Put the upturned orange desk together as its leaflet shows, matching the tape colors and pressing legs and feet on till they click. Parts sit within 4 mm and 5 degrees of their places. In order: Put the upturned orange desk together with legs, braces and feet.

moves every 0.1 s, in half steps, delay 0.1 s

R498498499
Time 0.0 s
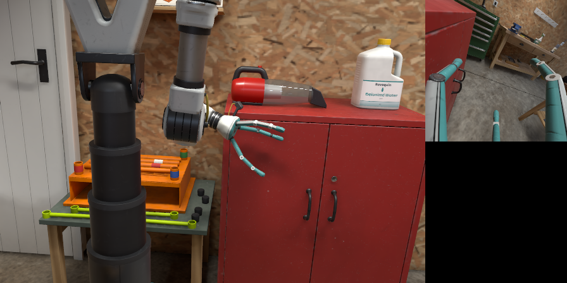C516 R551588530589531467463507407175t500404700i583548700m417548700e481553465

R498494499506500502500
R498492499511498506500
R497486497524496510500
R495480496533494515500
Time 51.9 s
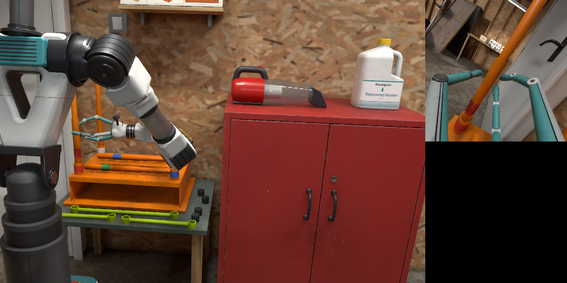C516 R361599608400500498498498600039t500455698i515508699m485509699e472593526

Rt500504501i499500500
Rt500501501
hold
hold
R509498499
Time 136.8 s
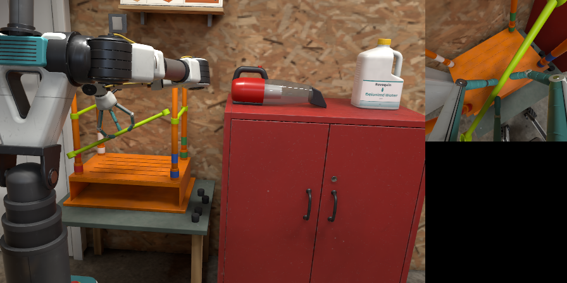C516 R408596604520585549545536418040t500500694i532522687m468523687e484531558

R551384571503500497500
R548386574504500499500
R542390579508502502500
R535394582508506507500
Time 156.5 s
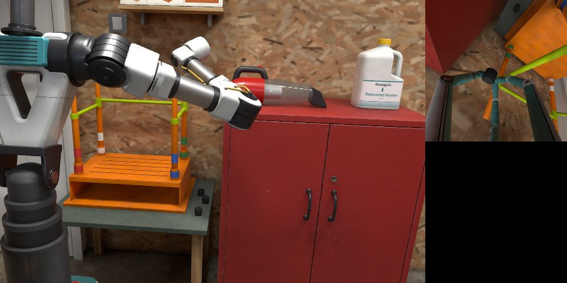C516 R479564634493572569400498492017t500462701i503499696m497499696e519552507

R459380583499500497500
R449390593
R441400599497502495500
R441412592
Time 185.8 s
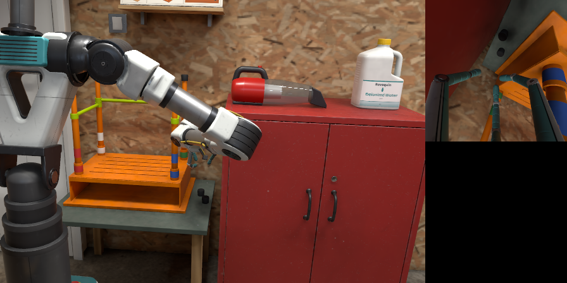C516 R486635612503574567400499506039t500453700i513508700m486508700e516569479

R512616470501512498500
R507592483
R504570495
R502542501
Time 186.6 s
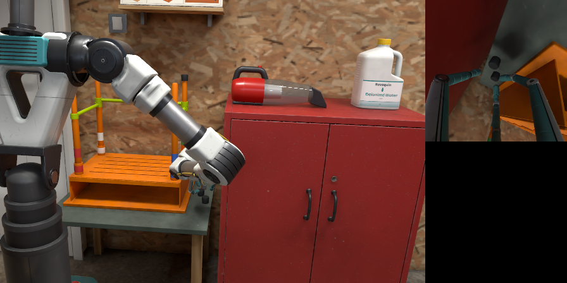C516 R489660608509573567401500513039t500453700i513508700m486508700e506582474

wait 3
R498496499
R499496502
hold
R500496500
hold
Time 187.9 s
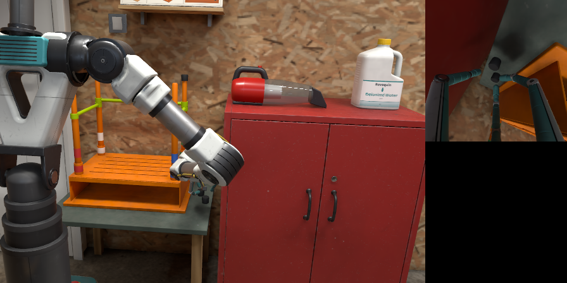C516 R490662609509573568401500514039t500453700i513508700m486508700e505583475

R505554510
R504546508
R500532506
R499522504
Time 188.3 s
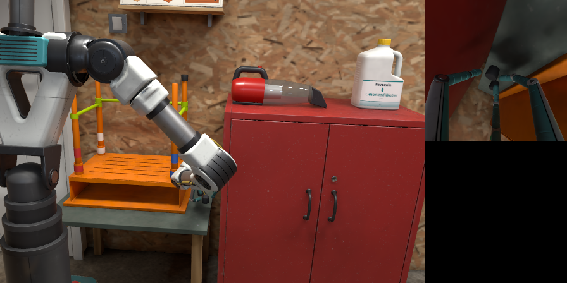C516 R491671610509573568401500514039t500453700i513508700m486508700e501588476

R499512502
R500506500
hold
hold
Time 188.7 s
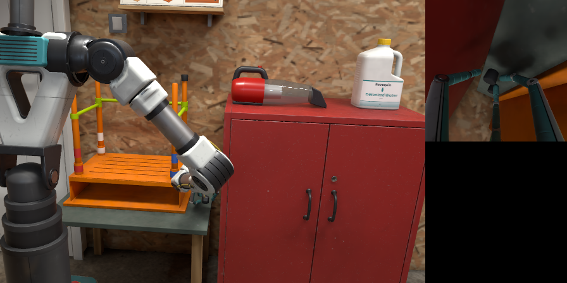C516 R491673611509573568401500514039t500453700i513508700m486508700e499589477

hold
Rt500514500i490494498m511494498
Rt500512502i487492496m513492496
Rt500518499
Rt500520497i493496497m507495497
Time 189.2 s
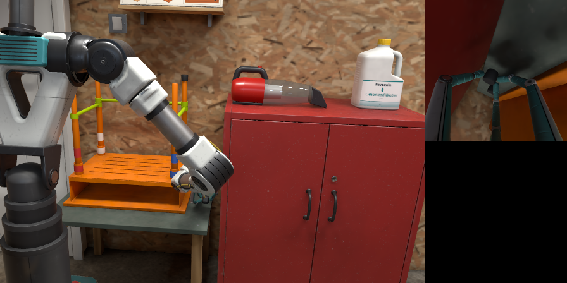C516 R491673611509573568401500514025t500461700i508505699m492505699e499590477

Rt500522495m511493495
Ri491492496m514488493
Ri488486494m514484492
Ri488483493m512480491
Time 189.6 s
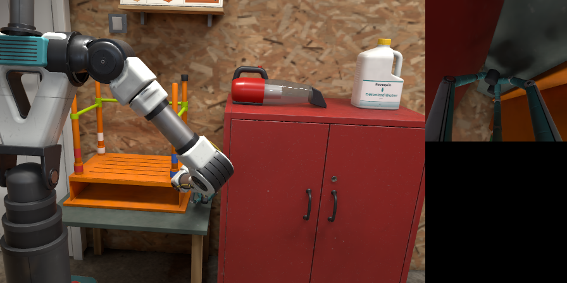C516 R491673611509573568401500514018t500468700i504506698m497507698e499590477

Ri488480492m511477491
hold
hold
R498486499
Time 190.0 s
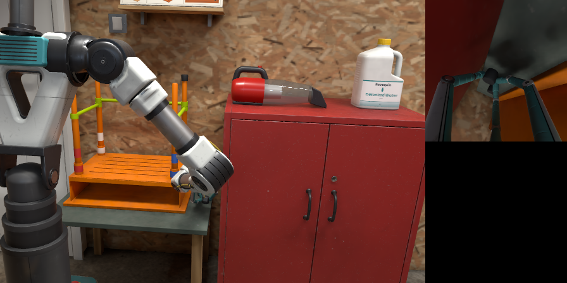C516 R491673611509573568401500514016t500464701i503501697m496501697e499590477

R498472499
R497448501
R496428505500498500500
R491404514499494502500
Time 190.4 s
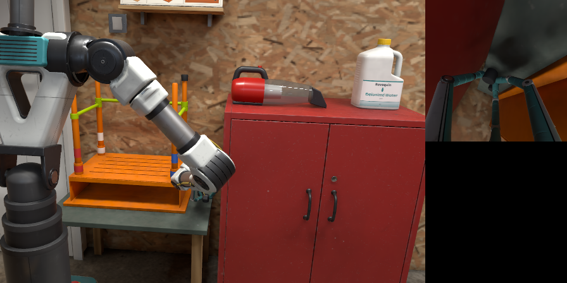C516 R491670611509573568401500514016t500463701i503500697m497500697e500588477

R486384525497492503500
R481368534497488503500
R477360539496486505500
R475356540496484505500
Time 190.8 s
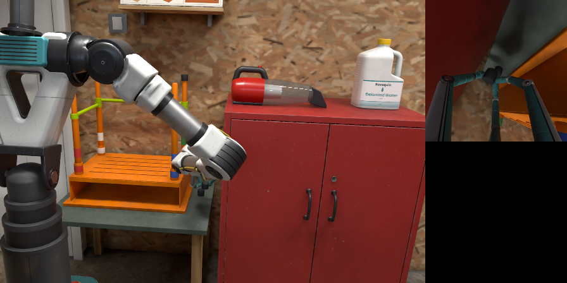C516 R489655614506573568401499511016t500463701i503500697m497500697e508579480

R474356542496484507500
R474354542496484507500
R474354542496484507500
R474354542496484505500
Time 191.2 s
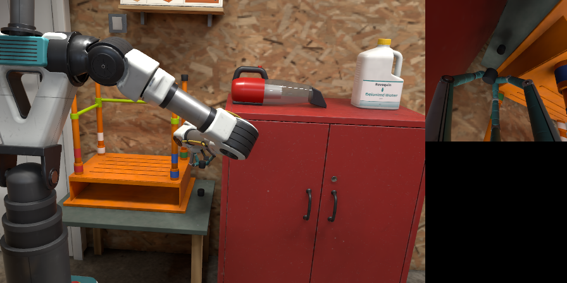C516 R485633621499575567400496503016t500463701i503500697m497500697e516567487

R474354542496486505500
R476354543496486505500
R474352542496484507500
R476352543496484507500
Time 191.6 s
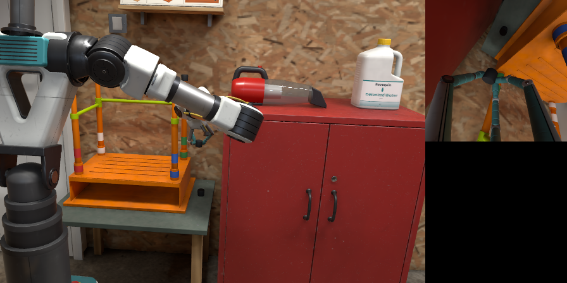C516 R481611628491576565400493495016t500463701i503500697m497500697e520558495

R474352542496484507500
R474354542496484505500
R472354541496484505500
R467358538496484505500
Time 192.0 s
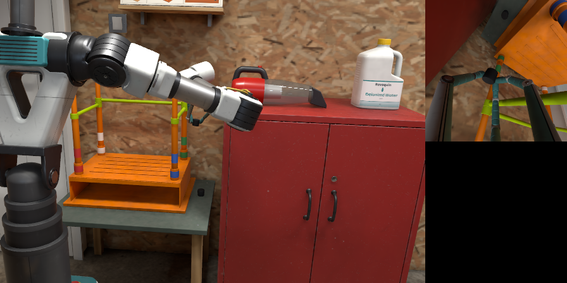C516 R477588634483577562401489487016t500463701i503500697m497500697e519552505

R459362535496484505500
R449368528497484503500
R438374522499482502500
R424384514500482500500
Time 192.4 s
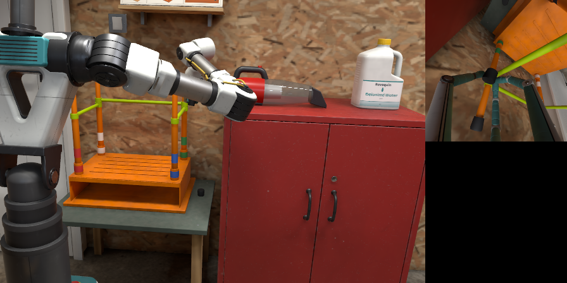C516 R471567640476577559403486479016t500463701i503500697m497500697e516547518

R412390506501482498500
R398400499501482498500
R389404492501480496500
R380410487501480496500
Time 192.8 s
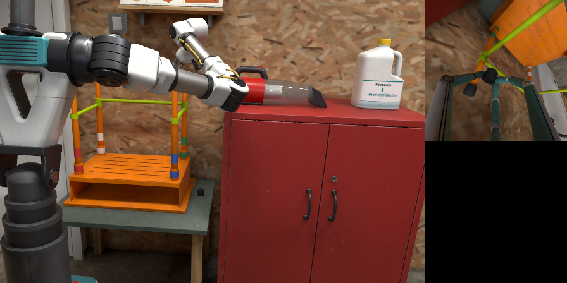C516 R458550642471578556406486470016t500463701i503500697m497500697e510542530

R377414484501478496500
R374420481501478496500
R373426476503476497500
R373438470504472495500
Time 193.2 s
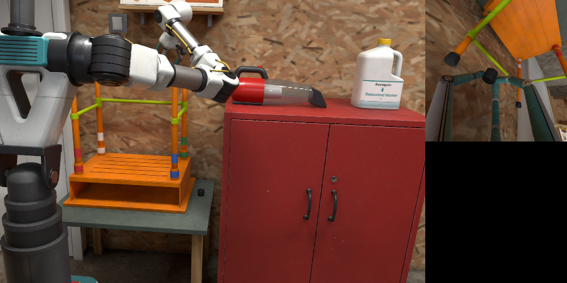C516 R440537640466578553409488459016t500463701i503500697m497500697e503537541

R373450464505470497500
R374464455505466497500
R373476449505464497500
R374490441505460497500
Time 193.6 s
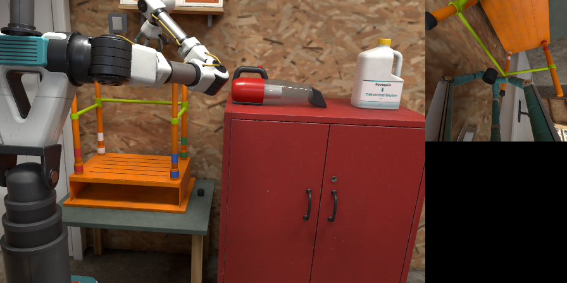C516 R422529636461578550415491448016t500463701i503500697m497500697e495533549

R374500435504456499500
R373510430506454500500
R372516428506452500500
R373518426506452500500
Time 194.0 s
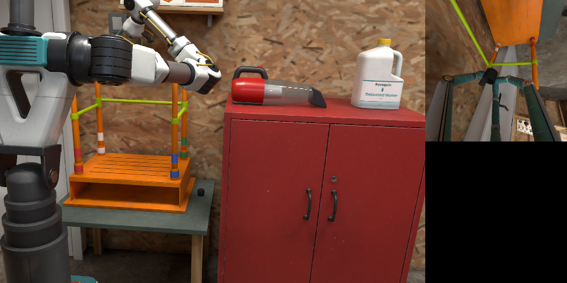C516 R400528625451577541430494428016t500463701i503500697m497500697e489534554

R373518426506452500500
R373518426506452500500
R374518428506452500500
R385516434504456499500
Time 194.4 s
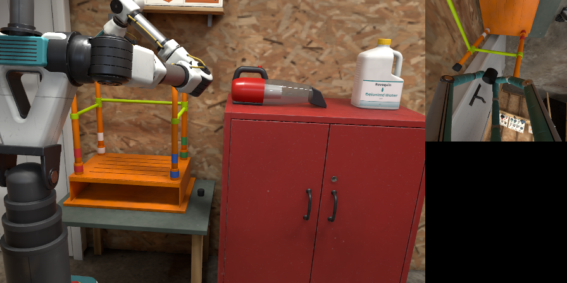C516 R379531613442576530451497413016t500463701i503500697m497500697e481537558

R399518442504462499500
R429522459503474499500
R456528473502484501500
R481524488
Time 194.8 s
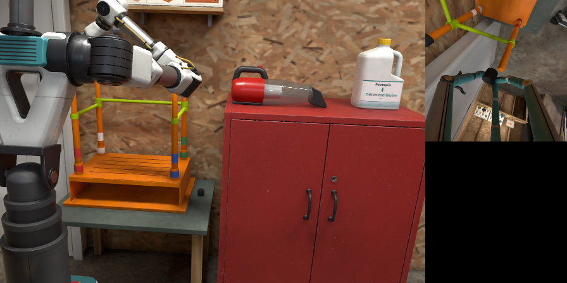C516 R363534603437575519471500404016t500463701i503500697m497500697e473539563

R492514493
hold
hold
hold
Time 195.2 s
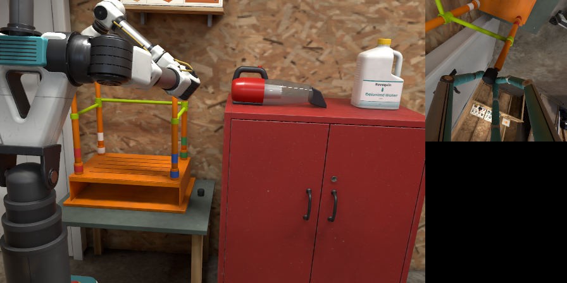C516 R361537601436575517474500404016t500463701i503500697m497500697e472541562

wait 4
R497500497
hold
hold
R495500496501500498500
R494502494499500496500
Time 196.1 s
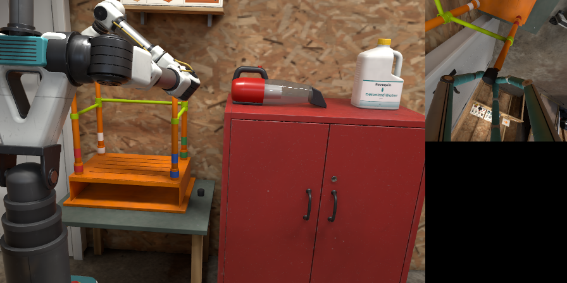C516 R360538601436575517474500404016t500463701i503500697m497500697e472541562

R490502491498500493500
R489504488497500491500
R491506489496500492500
R492508491
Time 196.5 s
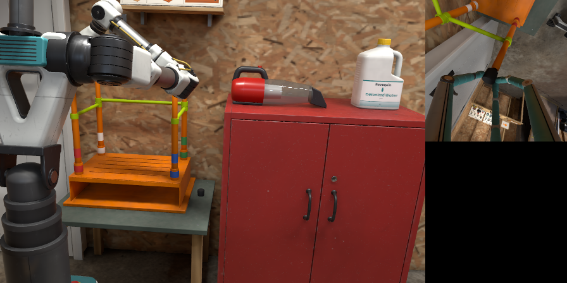C516 R359539600439577516474500403016t500463701i503500697m497500697e471540563

R496510494
R497512497
R499514497
R499514497
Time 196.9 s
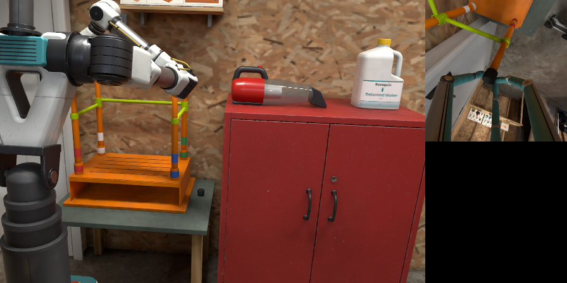C516 R359541599440578515474499404016t500463701i503500697m497500697e470540563

R499514497
R499514497
R497516497
R498516499
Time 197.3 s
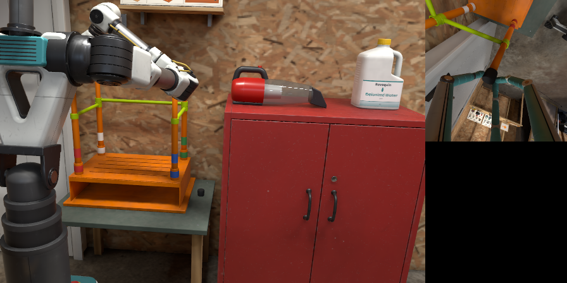C516 R359543599440578516474499403016t500463701i503500697m497500697e471542563

R498514499
R499514497
R497514497
R497514497
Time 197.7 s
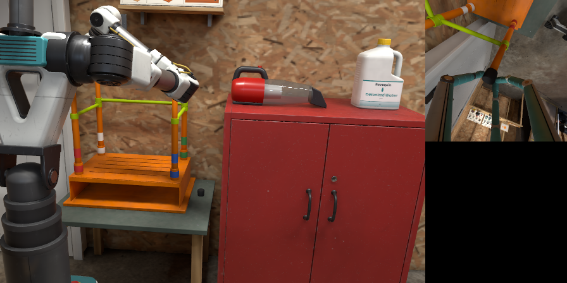C516 R359546600440578516474499404016t500463701i503500697m497500697e471543562

R499516497
R499518497
R498522499
R498498499498500499500i497501499m505501498
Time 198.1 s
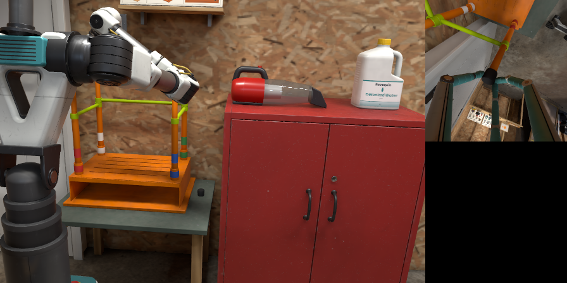C516 R359546599439578516474500403016t500462701i502500697m496499697e471545561

Ri496501499m509502497
Rm512501496
R496496492498500499500i494495498m508497497
Ri494493498m505495498
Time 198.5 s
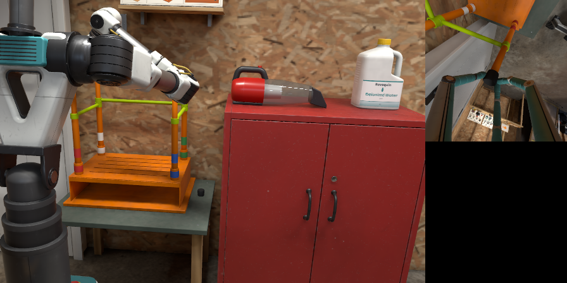C516 R359547600440578516474500404018t500467700i503505697m496506698e471544561

Ri496495498m504495498
hold
R497496491498500499500i495492497m506493497
R497494491i492488496m505494498
R497492491i490484494m507492496
R496492492i489482493m510488494
R496492492i489481492m513486492
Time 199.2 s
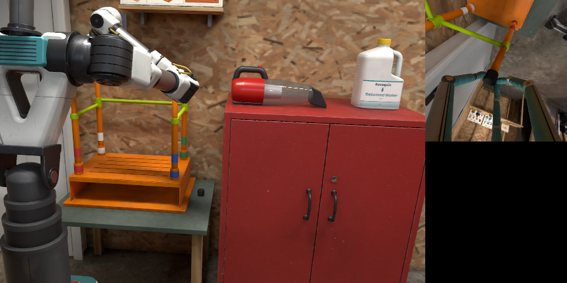C516 R359546600440578516473499404017t500466701i503503697m496504698e471544562

Ri488481491m508493496
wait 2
Rt500487500i513507502m491506502
Rt500482500
Rt500480500i513508502
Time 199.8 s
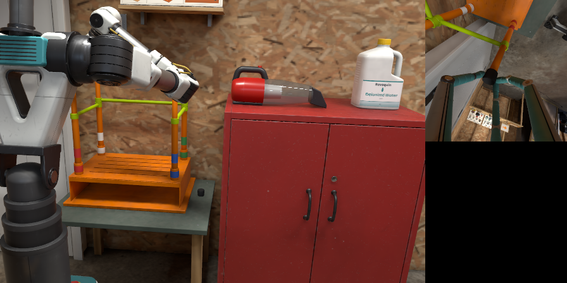C516 R359546600440578515473498404019t500463701i504501697m494502698e471544562

Rt500491499i508506501m497502500
Rt500503499i500501501
Rt500508499i497499500
Rt500507500i496498500
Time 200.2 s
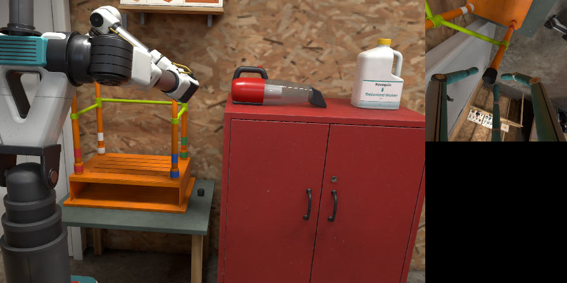C516 R359546599440578515473499404047t500446700i518510699m487508699e471544562

Ri497499500
hold
hold
R501488496
R508476496
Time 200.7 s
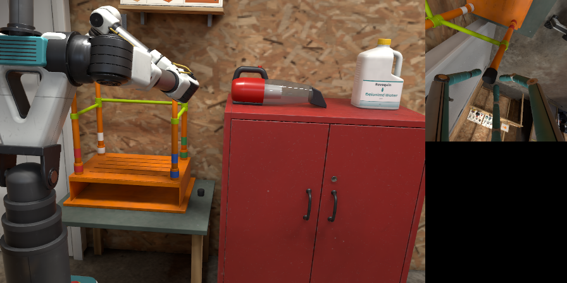C516 R359546599440578515473499404039t500453700i513508700m487508699e471544562

R517464493
R524464491498502499500
R536488486494506498500
R545522483490510499500
